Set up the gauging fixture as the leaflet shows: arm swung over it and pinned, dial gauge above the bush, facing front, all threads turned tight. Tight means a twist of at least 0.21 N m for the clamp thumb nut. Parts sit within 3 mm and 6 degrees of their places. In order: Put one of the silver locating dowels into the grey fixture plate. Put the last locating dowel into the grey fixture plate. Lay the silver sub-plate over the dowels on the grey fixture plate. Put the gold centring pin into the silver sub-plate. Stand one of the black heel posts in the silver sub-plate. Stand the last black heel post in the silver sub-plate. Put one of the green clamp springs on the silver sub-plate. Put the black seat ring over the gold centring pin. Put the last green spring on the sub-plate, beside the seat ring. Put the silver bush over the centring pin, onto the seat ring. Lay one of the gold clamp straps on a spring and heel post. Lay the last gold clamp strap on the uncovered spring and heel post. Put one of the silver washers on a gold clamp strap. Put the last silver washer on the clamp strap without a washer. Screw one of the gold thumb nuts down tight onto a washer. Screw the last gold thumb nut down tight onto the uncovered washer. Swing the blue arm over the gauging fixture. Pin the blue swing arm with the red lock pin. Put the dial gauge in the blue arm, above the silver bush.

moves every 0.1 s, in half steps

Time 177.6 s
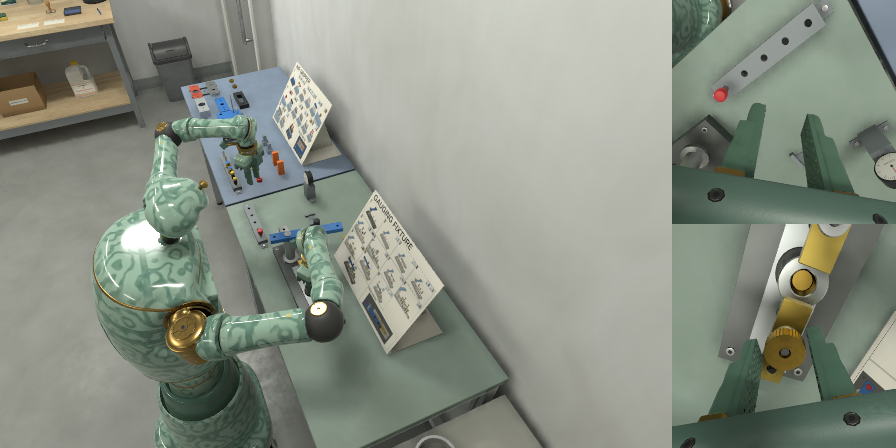C545 R479786463500600500548500588037e488721391 L421762564500600500546500589031e352723579

R500498500502394501500
R501498498500394500500
R498500499500394500500
R498500499500394500500
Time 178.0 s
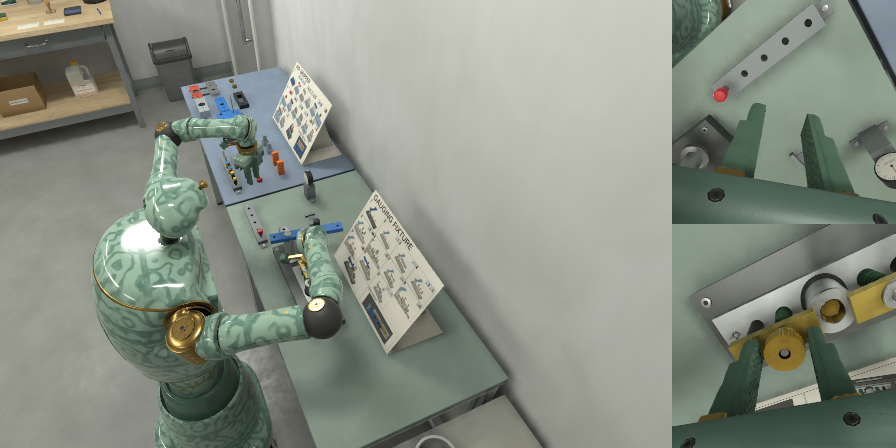C545 R479786463499600500481500598037e487718391 L421762564500600500546500589031e352723579

R498498499500404500500
R500498500500442500500
hold
hold
